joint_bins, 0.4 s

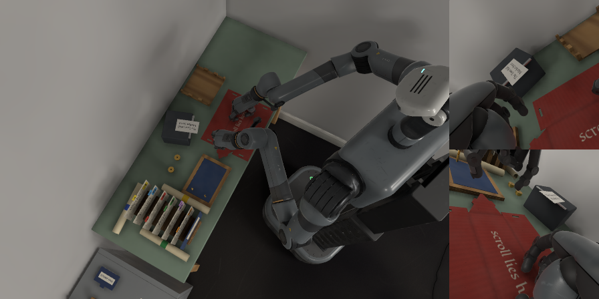R joints 49 24 -82 78 60 -25 5, 520 99 802, -6 14 -99, 46 88 10, 16, tips 17 24 107, 26 69 108, 6 44 75, -13 40 67. L joints -12 19 -25 117 -20 -78 60, 456 242 880, 0 1 -100, -86 -52 -1, 43, tips 17 -6 120, 27 -87 121, 6 -44 75, -13 -40 67. Torso joints 757. Base. Camera 100 537 2267, 23 -19 -95, -66 -76 -1

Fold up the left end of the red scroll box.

128 128 128 128 127 128 128 49 128 128 128 128 128 128 128 128 128 128 128 128 123 130 132 125 130 136 130 102 128 125 123 128 132 123 128 128 128 128 128 128 128 128 128 128
